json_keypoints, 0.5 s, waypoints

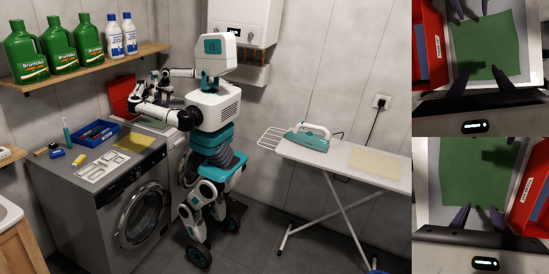R 615 -183 75, 8 7 -99, 98 15 9, 58. L 589 -10 79, 14 -30 -94, -98 -15 -9, 69. Base. Camera -746 1199 939, 49 -71 -51, -81 -58 3
{"right": {"points": [605.5, -192.2, 193.9, 577.2, -189.5, 71.0, 653.5, -177.5, 78.2]}, "left": {"points": [572.9, 25.8, 192.1, 545.7, -16.8, 74.5, 633.0, -3.2, 82.9]}, "base": [0.0, 0.0, 0.000]}

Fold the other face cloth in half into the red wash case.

{"right": {"points": [600.4, -186.4, 178.5, 551.0, -186.2, 59.0, 645.9, -170.4, 58.5]}, "left": {"points": [565.9, 25.4, 176.2, 523.7, -19.7, 62.6, 618.9, -3.8, 61.9]}, "base": [0.0, -0.1, 0.000]}
